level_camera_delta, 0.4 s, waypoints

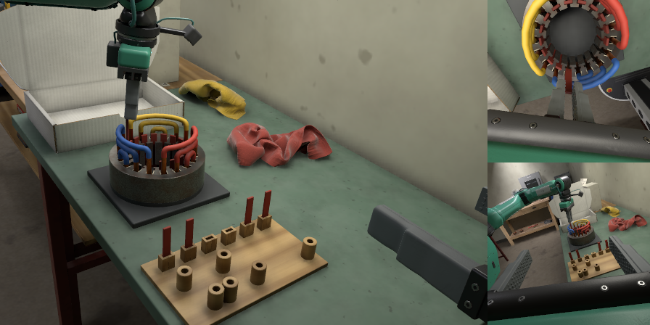R 159 179 272, -51 7 86, 86 12 50, 110. L -166 339 769, -9 100 -3, 13 -2 -99, 11. Camera 496, 4 48 87, 100 -9 0

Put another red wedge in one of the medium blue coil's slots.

R500500500 L500508500500500500489
